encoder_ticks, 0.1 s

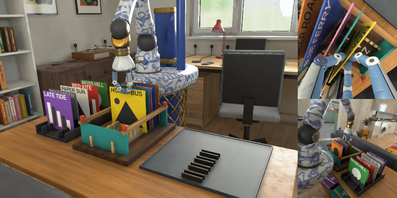R joints -24 28 -5 105 4 51 13, 469 150 220, -7 -1 -100, 100 5 -7, 8, tips 0 -14 146, 10 7 145, -9 6 145. Torso joints 541. Base. Camera 1295 792 502, -80 -52 -30, -53 85 -4
1779,2364,1989,3240,2097,2634,2199,8,0,-14,146,10,7,145,-9,6,145,541,0,0,2048

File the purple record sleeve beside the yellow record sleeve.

1779,2362,1989,3238,2097,2638,2200,15,0,-16,146,13,7,146,-13,8,146,541,0,0,2048
